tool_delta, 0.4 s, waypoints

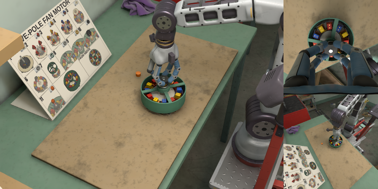R 64 883 994, 0 100 0, 87 0 49, 12, tips 19 -14 146, 18 14 146, -18 15 145, -18 -14 146. Base. Camera 1005, -1 70 72, 100 1 0

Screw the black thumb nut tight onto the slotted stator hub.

R500500500500500562488t500509496i501487495m501487495r501514494 B500500500
